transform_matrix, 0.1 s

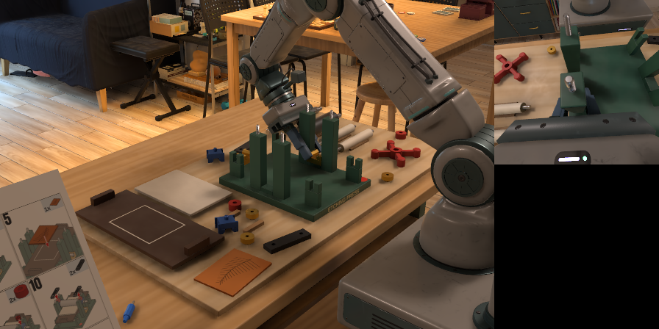R 450 -81 58, -68 1 -73, 1 100 0, 27. Base. Camera -299 935 615, 62 -67 -42, -74 -67 -2
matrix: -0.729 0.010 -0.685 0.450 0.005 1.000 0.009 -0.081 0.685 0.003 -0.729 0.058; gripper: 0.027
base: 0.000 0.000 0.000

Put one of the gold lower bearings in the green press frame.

matrix: -0.737 0.001 -0.676 0.450 0.001 1.000 0.001 -0.081 0.676 0.000 -0.737 0.058; gripper: 0.037
